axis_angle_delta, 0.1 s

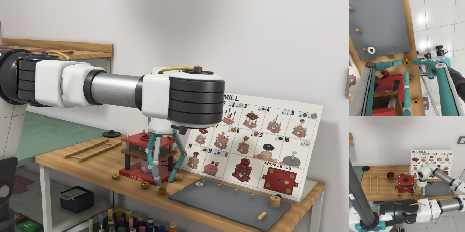R 325 -351 45, 0 0 -100, -71 70 0, 36, tips 0 -24 199, 21 12 199, -21 13 199. Base. Camera -531 -906 471, 83 50 -22, 52 -85 2

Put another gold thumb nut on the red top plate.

position: 0.0 -0.1 -2.9; rotation: 0.52 -0.84 -0.14 0.1; gripper: 3.6; thumb: 0.0 0.1 0.0; index: 0.0 0.0 0.0; middle: 0.0 0.0 0.0
base: 0.0 0.0 0.0
